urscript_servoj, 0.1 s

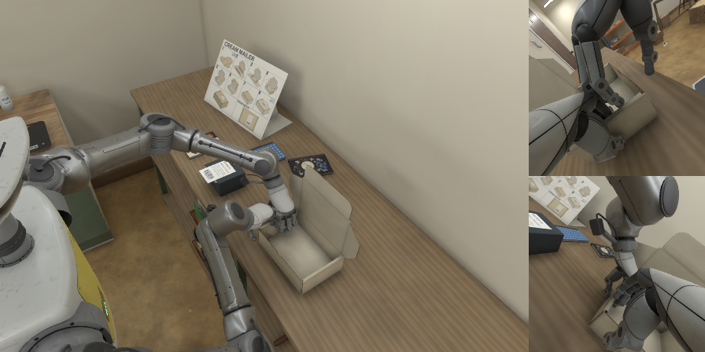R joints 42 8 -60 100 0 -87 63, 595 110 90, 14 3 -99, 96 22 15, 60, tips 12 13 134, 25 89 135, 7 89 135, -11 89 131. L joints 63 42 -72 77 108 -53 -58, 677 130 27, 1 -1 -100, 1 100 -1, 3, tips 18 -44 131, 24 -64 134, 6 -64 133, -11 -64 130. Torso joints 812. Base. Camera 215 -528 1056, 37 61 -70, 85 -53 -1
servoj([0.7268, 0.1374, -1.0540, 1.7499, 0.0087, -1.5199, 1.0910]) # right
rq_move(108) # right
set_thumb([0.012, 0.013, 0.134]) # right
set_index([0.025, 0.089, 0.135]) # right
set_middle([0.007, 0.089, 0.135]) # right
set_ring([-0.011, 0.089, 0.131]) # right
servoj([1.1009, 0.7324, -1.2521, 1.3448, 1.8831, -0.9221, -1.0056]) # left
rq_move(247) # left
set_thumb([0.018, -0.044, 0.131]) # left
set_index([0.024, -0.064, 0.134]) # left
set_middle([0.006, -0.064, 0.133]) # left
set_ring([-0.011, -0.064, 0.130]) # left
set_torso([0.812])
set_base([0.000, 0.000, 0.0000])

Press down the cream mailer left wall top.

servoj([0.7171, 0.1638, -1.0716, 1.7388, 0.0192, -1.4674, 1.0905]) # right
set_thumb([0.012, 0.012, 0.134]) # right
set_middle([0.006, 0.089, 0.135]) # right
servoj([1.0926, 0.7199, -1.2563, 1.3231, 1.8815, -0.9232, -1.0192]) # left
rq_move(255) # left
set_thumb([0.020, -0.068, 0.120]) # left
set_index([0.022, -0.047, 0.128]) # left
set_middle([0.006, -0.056, 0.131]) # left
set_ring([-0.011, -0.063, 0.130]) # left
set_torso([0.811])
set_base([0.000, 0.000, 0.0003])
